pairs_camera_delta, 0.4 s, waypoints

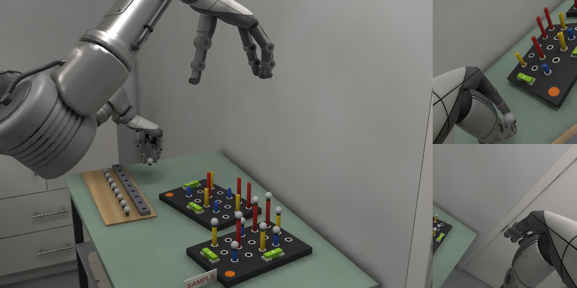R 18 -121 961, 0 94 35, 92 -14 37, 104, tips 9 -10 133, 25 112 135, 7 113 135, -11 113 131. L -209 47 1807, 0 93 36, -96 9 -25, 6, tips 16 -34 134, 17 -65 136, 7 -49 68, -11 -47 60. Base. Camera 792, 0 -93 -36

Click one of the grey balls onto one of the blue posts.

R: position x=+0 y=+0 z=+0 rotation rx=+0.1 ry=+0.0 rz=+0.0 | L: position x=+81 y=+14 z=-54 rotation rx=+0.3 ry=-0.4 rz=-0.5 grip=-6 thumb thumb_x=+0 thumb_y=-13 thumb_z=-3 index index_x=+2 index_y=+13 index_z=-4 middle middle_x=+0 middle_y=+1 middle_z=+0 ring ring_x=+0 ring_y=+1 ring_z=+0 | base forward=+0 left=+0 turn_left=+0.0
